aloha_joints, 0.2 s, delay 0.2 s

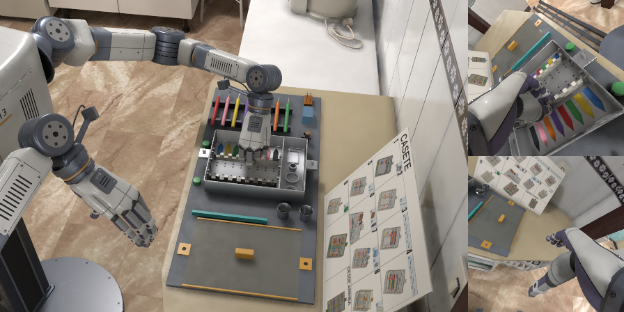R joints 95 48 -68 131 -108 101 -103, 450 -150 268, 0 0 -100, 100 0 0, 96, tips 15 -12 123, 21 106 124, 4 106 125, -13 107 122, -28 104 102. L joints 50 53 -46 82 93 -84 -64, 546 320 33, -3 12 -99, -11 99 12, 3, tips 15 -39 125, 22 -58 124, 4 -55 122, -9 -33 68, -19 -35 61. Torso joints 687. Base. Camera 840 -688 1078, -22 67 -71, 94 33 2
[0.879, 0.916, -0.795, 1.430, 1.619, -1.475, -1.117, 0.03, 0.015, -0.039, 0.125, 0.022, -0.058, 0.124, 0.004, -0.055, 0.122, -0.009, -0.033, 0.068, -0.019, -0.035, 0.061, 1.650, 0.845, -1.181, 2.292, -1.883, 1.769, -1.799, 1.00, 0.015, -0.012, 0.123, 0.021, 0.106, 0.124, 0.004, 0.106, 0.125, -0.013, 0.107, 0.122, -0.028, 0.104, 0.102, 0.687, 0.000, 0.000, 0.000]

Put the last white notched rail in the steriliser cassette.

[0.879, 0.916, -0.795, 1.430, 1.619, -1.475, -1.116, 0.10, 0.018, -0.036, 0.124, 0.021, -0.061, 0.125, 0.005, -0.058, 0.122, -0.010, -0.033, 0.067, -0.019, -0.035, 0.061, 1.650, 0.845, -1.181, 2.292, -1.883, 1.769, -1.799, 1.00, 0.015, -0.012, 0.123, 0.021, 0.106, 0.124, 0.004, 0.106, 0.125, -0.013, 0.107, 0.122, -0.028, 0.104, 0.102, 0.687, 0.000, 0.000, 0.000]
